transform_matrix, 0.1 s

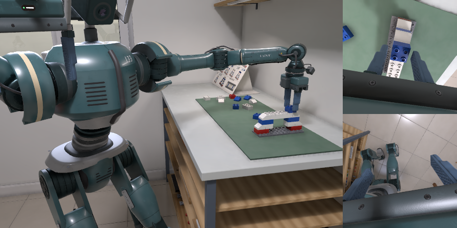R 315 -273 1194, 0 0 -100, 0 -100 0, 110. L 407 624 954, 0 1 -100, 82 -58 -1, 45. Base. Camera 778 -429 1266, -67 68 -31, 72 69 -4
right matrix: 1.000 -0.001 0.001 0.315 -0.001 -1.000 0.001 -0.273 0.001 -0.001 -1.000 1.194; gripper: 0.110
left matrix: 0.578 0.816 -0.002 0.407 0.816 -0.578 0.006 0.624 0.004 -0.006 -1.000 0.954; gripper: 0.045
base: 0.000 0.000 0.000

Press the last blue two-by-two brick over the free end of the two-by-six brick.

left matrix: 0.585 0.811 -0.002 0.398 0.811 -0.585 0.007 0.627 0.004 -0.006 -1.000 0.988
